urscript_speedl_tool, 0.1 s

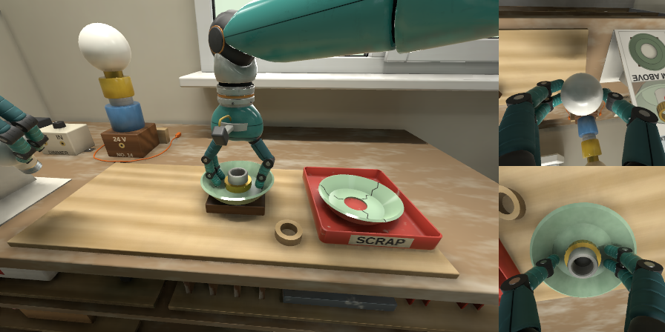R -21 222 345, 0 100 0, -97 0 23, 66, tips 0 -42 145, 12 41 147, -12 41 146. L -349 117 272, -11 91 39, -98 -16 10, 51, tips 0 35 145, 12 -33 146, -12 -32 146. Base. Head 9 29. Camera 279, 0 49 87, 100 0 0

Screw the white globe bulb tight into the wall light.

speedl(in_tool([0.008, -0.001, 0.001, 0.01, 0.03, -2.10]), a=5) # right
rq_move(121) # right
set_thumb([0.000, 0.000, 0.000]) # right
set_index([0.000, 0.000, 0.000]) # right
set_middle([0.000, 0.000, 0.000]) # right
speedl(in_tool([0.000, 0.000, 0.000, 0.00, 0.00, 0.00]), a=5) # left
rq_move(183) # left
set_thumb([0.000, 0.000, 0.000]) # left
set_index([0.000, 0.000, 0.000]) # left
set_middle([0.000, 0.000, 0.000]) # left
set_base([0.000, 0.000, 0.00])
set_head([0.00, 0.00])
